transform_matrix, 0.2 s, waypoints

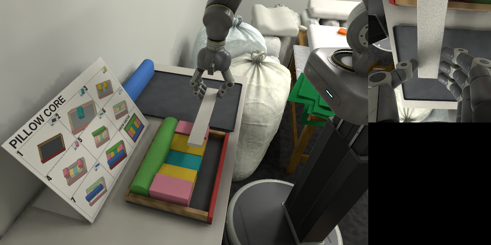R 438 -148 1034, 0 -1 -100, 95 -32 1, 41, tips 0 -34 175, 30 30 178, 0 30 178, -30 29 177. Base. Camera 597 624 1572, -6 -74 -66, -100 7 2
matrix: 0.321 0.947 0.003 0.438 0.947 -0.321 -0.007 -0.148 -0.005 0.005 -1.000 1.034; gripper: 0.041; thumb: 0.000 -0.034 0.175; index: 0.030 0.030 0.178; middle: 0.000 0.030 0.178; ring: -0.030 0.029 0.177
base: 0.000 0.000 0.000

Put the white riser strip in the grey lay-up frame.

matrix: 0.321 0.947 -0.002 0.418 0.947 -0.321 0.000 -0.096 0.000 -0.002 -1.000 1.029; gripper: 0.026; thumb: 0.000 -0.029 0.174; index: 0.030 0.026 0.177; middle: 0.000 0.027 0.177; ring: -0.030 0.027 0.177
